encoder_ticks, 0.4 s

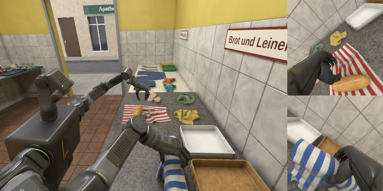R joints 125 40 -99 107 -121 77 -103, 599 -150 143, 27 -3 -96, 96 -10 27, 60, tips 16 -4 124, 21 72 126, 4 72 125, -13 70 122, -28 68 109. L joints 95 79 -54 107 81 -87 25, 479 419 144, 0 0 -100, -100 -1 0, 35, tips 15 -22 124, 21 -72 125, 4 -72 125, -12 -72 122, -27 -75 109. Torso joints 170. Base. Camera 472 -549 604, 2 91 -41, 100 -3 -3
3471,2502,926,3263,675,2920,878,60,16,-4,124,21,72,126,4,72,125,-13,70,122,-28,68,109,3134,2952,1438,3263,2973,1054,2336,35,15,-22,124,21,-72,125,4,-72,125,-12,-72,122,-27,-75,109,170,0,0,2048

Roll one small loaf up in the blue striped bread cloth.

3471,2502,927,3262,676,2920,877,46,16,8,126,21,64,125,4,71,125,-13,68,121,-28,68,109,3134,2952,1438,3263,2973,1055,2336,35,15,-21,124,21,-72,125,4,-72,125,-12,-72,122,-27,-75,109,170,14,0,2048
